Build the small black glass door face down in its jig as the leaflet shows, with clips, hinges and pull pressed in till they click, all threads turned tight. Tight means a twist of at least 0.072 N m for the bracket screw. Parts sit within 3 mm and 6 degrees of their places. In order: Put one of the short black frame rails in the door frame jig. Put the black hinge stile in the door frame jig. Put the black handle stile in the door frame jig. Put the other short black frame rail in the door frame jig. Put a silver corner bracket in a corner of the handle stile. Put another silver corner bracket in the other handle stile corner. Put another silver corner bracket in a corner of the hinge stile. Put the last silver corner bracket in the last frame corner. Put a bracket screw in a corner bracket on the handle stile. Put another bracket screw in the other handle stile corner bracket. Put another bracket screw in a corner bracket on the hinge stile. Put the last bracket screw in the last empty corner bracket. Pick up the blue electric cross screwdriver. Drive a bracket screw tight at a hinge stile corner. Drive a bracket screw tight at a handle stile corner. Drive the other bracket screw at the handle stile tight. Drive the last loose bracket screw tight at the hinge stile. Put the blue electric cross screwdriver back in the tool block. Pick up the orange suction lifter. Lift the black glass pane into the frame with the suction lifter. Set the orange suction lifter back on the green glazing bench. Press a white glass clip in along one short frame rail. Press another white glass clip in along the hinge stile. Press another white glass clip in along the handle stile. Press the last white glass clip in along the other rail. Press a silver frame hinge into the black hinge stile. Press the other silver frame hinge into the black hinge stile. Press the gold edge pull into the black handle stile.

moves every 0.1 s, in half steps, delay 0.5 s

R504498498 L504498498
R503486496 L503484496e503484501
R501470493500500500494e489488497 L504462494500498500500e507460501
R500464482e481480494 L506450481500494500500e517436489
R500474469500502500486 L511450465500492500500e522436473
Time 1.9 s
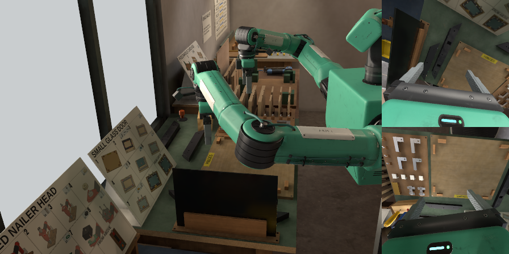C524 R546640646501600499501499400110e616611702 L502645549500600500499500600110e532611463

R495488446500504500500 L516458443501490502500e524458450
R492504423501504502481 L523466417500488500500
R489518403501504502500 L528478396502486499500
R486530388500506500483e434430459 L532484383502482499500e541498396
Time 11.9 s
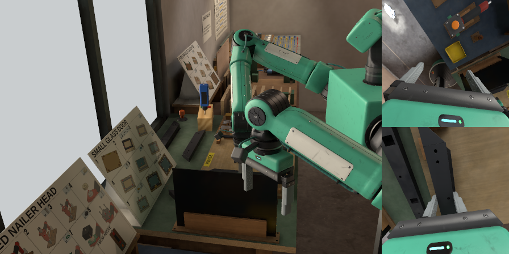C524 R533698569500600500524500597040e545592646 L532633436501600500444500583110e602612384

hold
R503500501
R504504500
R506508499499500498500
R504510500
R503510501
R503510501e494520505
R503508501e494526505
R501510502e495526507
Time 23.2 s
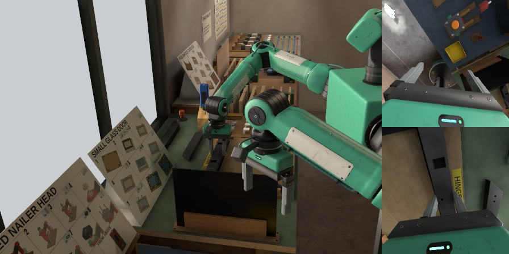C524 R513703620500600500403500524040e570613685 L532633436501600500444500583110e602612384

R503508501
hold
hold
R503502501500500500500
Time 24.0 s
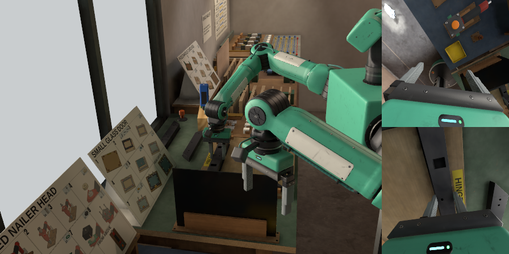C524 R513706620500600500403500524040e569615684 L532633436500600500444500583110e602612384

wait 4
R503498501500500500514
hold
hold
hold
R500492500
R500474500
R501460502500506500500
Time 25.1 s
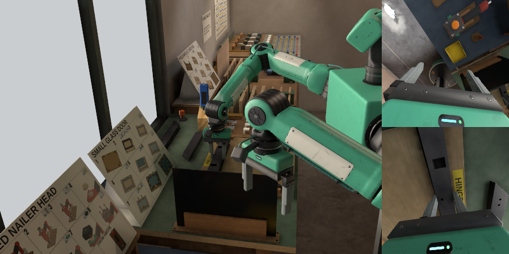C524 R513706620501600500403501524054e570615684 L532633436501600500444500583110e602612384

R502460504500520500500
R497468508500534500500
R489468514500546500500
R482468522500556500500
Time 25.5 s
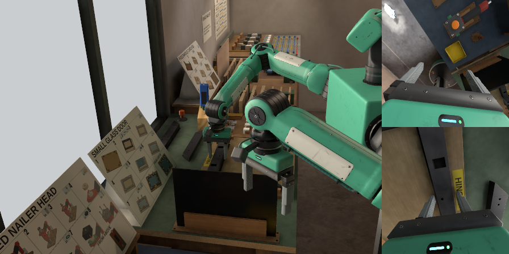C524 R513704620501600500403501524054e570614685 L532633436501600500444500583110e602612384

R475474531500564500500e505488502
R469480536498566501500e501486497
R468484539500568500500e499494498
R466488540500568500500e496500497
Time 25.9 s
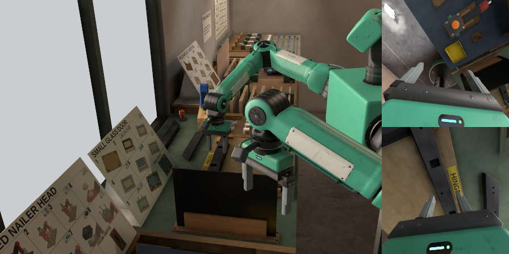C524 R512697621501600500410501545054e572612686 L532633436501600500444500583110e602612384

R466492540500568500500e496500497
R465494541501568502500e493498495
R465496542501568502500
R465496542500568500500
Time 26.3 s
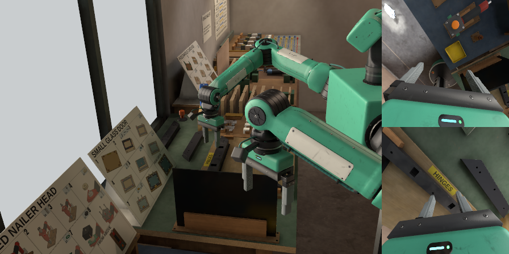C524 R505692629501600499441501581054e574610686 L532633436500600500444500583110e602612384

R466496540500568500500
R466496540500570500500
R466496540500570500500e485494488
R465496541500568500500
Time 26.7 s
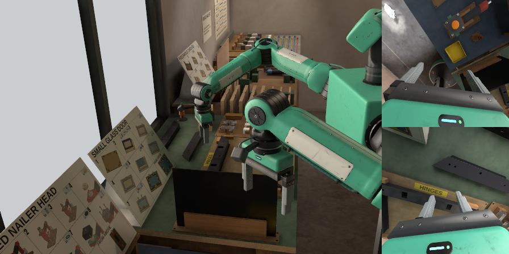C524 R499691636500600499481501598054e573610686 L532633436500600500444500583110e602612384

R465496541501568502500
R466498540501568502500
R465496542500568500500
R465496542500568500500
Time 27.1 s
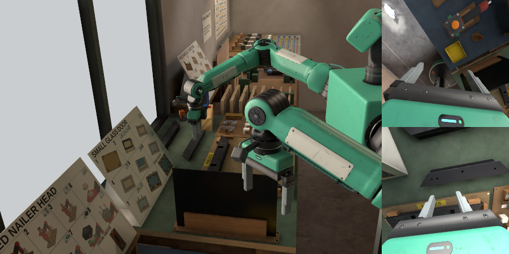C524 R490691646501600499538501593054e571610685 L532633436501600500444500583110e602612384

R466498540500568500500
R466500540500568500500
R466504540500570500500e472502476
R469510536500566500500
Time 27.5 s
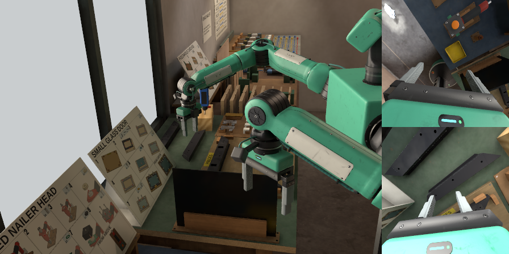C524 R483691655500600499577500563054e568610683 L532633436500600500444500583110e602612384

R474516529500560500500e475520481
R482520522500548500500e481532489
R491522513503536501500
R498516505503524501500
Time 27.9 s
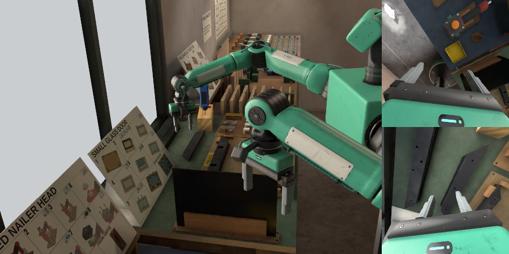C524 R476691662500600499597500524054e565611680 L532633436500600500444500583110e602612384

hold
R503500501
hold
hold
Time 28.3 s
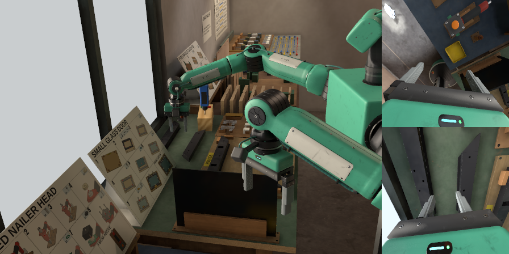C524 R471696668500600500598500481054e560615677 L532633436500600500444500583110e602612384

R502498499 B502498500
B512492500
B524483500
B534477500
B535476500
